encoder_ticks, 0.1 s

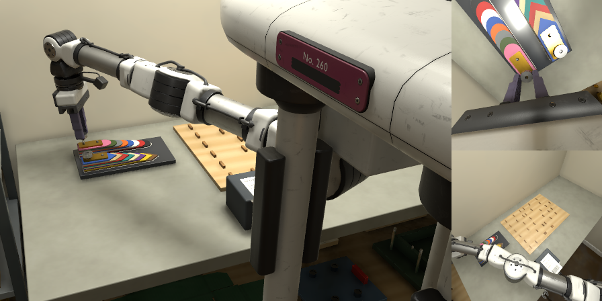R joints -21 92 -72 15 70 -101 148, 870 317 78, -4 -8 -100, -92 40 0, 24. Torso joints 614. Base. Camera -343 438 620, 82 -35 -45, -39 -92 1
1813,3097,1231,2215,2847,898,3731,24,614,0,0,2048

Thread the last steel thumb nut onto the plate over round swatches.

1815,3096,1229,2223,2844,893,3735,16,614,0,0,2048
